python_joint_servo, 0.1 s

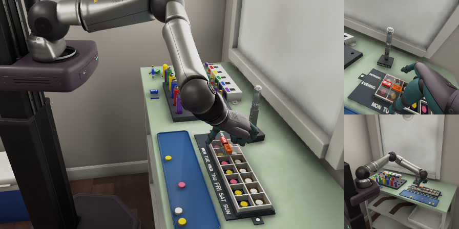R joints -6 83 -67 83 119 86 -89, 597 -164 76, -6 34 -94, 98 22 2, 96, tips 15 -12 123, 23 102 126, 6 105 125, -10 40 66, -21 39 59. Torso joints 800. Base. Camera 494 -868 571, -7 86 -51, 100 8 -1
arm.servo_j([-0.109, 1.454, -1.162, 1.446, 2.082, 1.502, -1.548])
arm.gripper.move(0.096)
arm.move_thumb(0.015, -0.012, 0.123)
arm.move_index(0.023, 0.102, 0.126)
arm.move_middle(0.006, 0.105, 0.125)
arm.move_ring(-0.010, 0.040, 0.066)
arm.move_little(-0.021, 0.039, 0.059)
torso.move(0.800)
base.move(0.000, 0.000, 0.000)

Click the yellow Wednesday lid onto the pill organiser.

arm.servo_j([-0.120, 1.431, -1.175, 1.461, 2.066, 1.512, -1.538])
arm.gripper.move(0.089)
arm.move_thumb(0.015, 0.002, 0.124)
arm.move_index(0.024, 0.095, 0.126)
arm.move_middle(0.006, 0.094, 0.125)
arm.move_ring(-0.010, 0.041, 0.066)
